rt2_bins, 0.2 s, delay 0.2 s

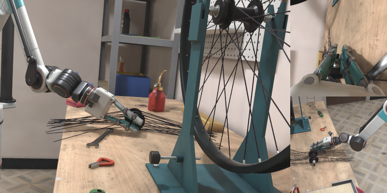R 779 122 37, 81 40 -42, -33 -27 -90, 16. Camera 1303 -673 275, -52 84 -15, 84 54 10

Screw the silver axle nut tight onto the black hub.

0 129 130 129 90 173 124 255
